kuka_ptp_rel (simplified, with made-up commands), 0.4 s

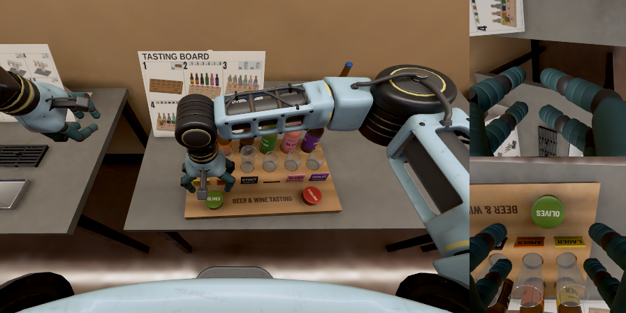R joints 87 7 -97 102 86 -84 3, 348 64 996, 0 0 -100, -4 100 0, 70, tips 19 -43 131, 19 43 131, -19 43 131, -19 -43 131. L joints 55 92 -42 133 84 -81 42, 421 331 1124, 39 0 -92, -92 0 -39, 12, tips 19 1 128, 19 -27 131, -19 -27 131, -19 0 125. Torso joints 781. Base. Head 0 57. Camera 123 2 1467, 54 0 -84, 0 -100 0

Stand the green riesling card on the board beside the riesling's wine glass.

R: PTP_REL {A1 5.56, A2 0.27, A3 6.43, A4 0.21, A5 6.88, A6 -5.81, A7 -0.07}
R: GRIP(70.6)
L: PTP_REL {A1 -0.07, A2 -0.05, A3 0.08, A4 -0.04, A5 -0.01, A6 -0.04, A7 -0.01}
L: GRIP(12.5)
